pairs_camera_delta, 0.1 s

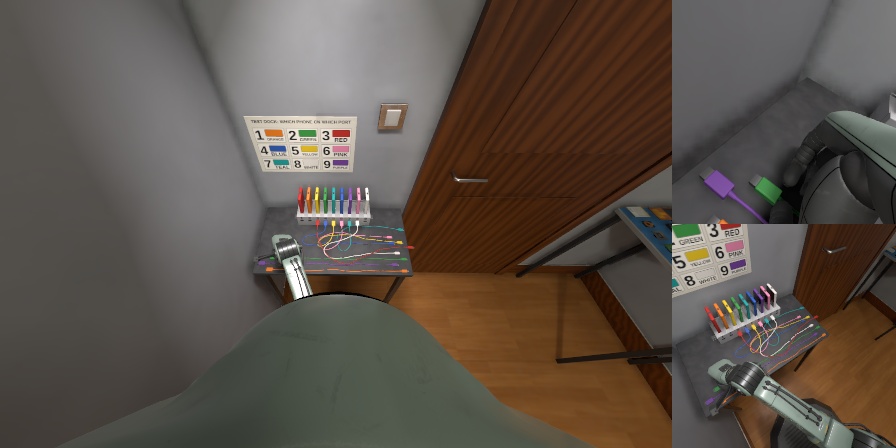R -248 142 958, -22 65 73, -19 -76 62, 8, tips 22 37 129, 24 76 131, 8 52 89, -13 48 80. Base. Camera 1644, 0 -58 -82

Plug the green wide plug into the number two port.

position x=+0 y=+2 z=+4 rotation rx=+0.2 ry=+0.0 rz=+0.1 grip=-1 thumb thumb_x=+0 thumb_y=+0 thumb_z=+0 index index_x=+0 index_y=+0 index_z=-1 middle middle_x=+0 middle_y=+0 middle_z=+0 ring ring_x=+0 ring_y=+0 ring_z=+0 | base forward=+0 left=+0 turn_left=+0.0
